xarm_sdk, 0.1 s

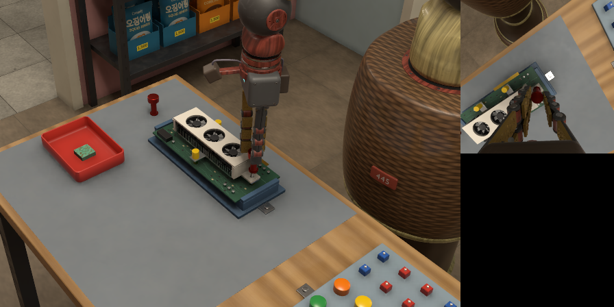R 427 -148 117, 0 0 -100, 60 80 0, 23. Camera 1139 458 885, -56 -52 -64, -70 71 3
arm.set_servo_cartesian([427.0, -147.5, 117.1, 180.0, 0.2, 142.9])
arm.set_gripper_position(146)

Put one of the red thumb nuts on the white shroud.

arm.set_servo_cartesian([429.8, -146.8, 116.6, 180.0, 0.1, 142.9])
arm.set_gripper_position(82)
